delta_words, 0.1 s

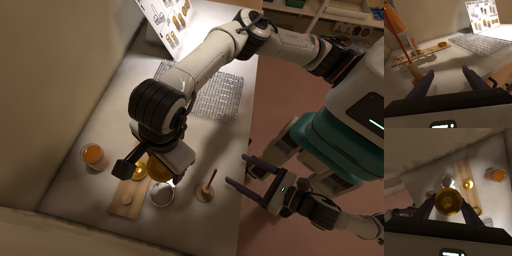R -48 486 153, -4 100 -1, -73 -2 69, 73. L 178 653 204, -72 37 58, 63 0 78, 92. Base. Camera 1621, 3 88 48, 100 -4 0

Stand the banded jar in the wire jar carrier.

R right 1 up 1 tipaway 0 close 10 L down 1 near 1 B500500500
